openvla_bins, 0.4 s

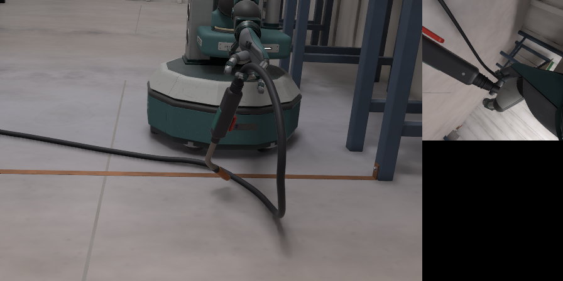R 58 -154 1239, -60 54 -60, 80 48 -36, 44, tips 14 28 124, 23 119 118, 10 55 123. Base. Camera 652, 6 -94 -33

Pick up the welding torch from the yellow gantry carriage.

89 127 111 129 132 144 113 128 128 128 128 128 128 128 128 128 128 128 128
